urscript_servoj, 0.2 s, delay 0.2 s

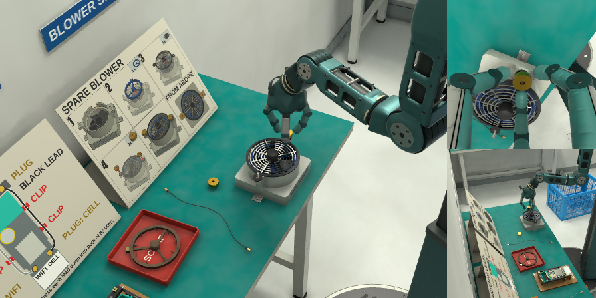R joints -4 -7 103 10 -57 165, 407 42 91, 0 0 -100, -96 -30 0, 36, tips 0 -26 152, 24 14 152, -22 13 152. Torso joints 837. Camera -399 712 1076, 61 -37 -70, -57 -82 -7
servoj([-0.0785, -0.1144, 1.7921, 0.1706, -0.9961, 2.8772])
rq_move(193)
set_thumb([0.000, -0.026, 0.152])
set_index([0.024, 0.014, 0.152])
set_middle([-0.022, 0.013, 0.152])
set_torso([0.837])

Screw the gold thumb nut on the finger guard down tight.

servoj([-0.0126, -0.0964, 1.7736, 0.3856, -1.0844, 2.5231])
rq_move(191)
set_middle([-0.023, 0.013, 0.152])
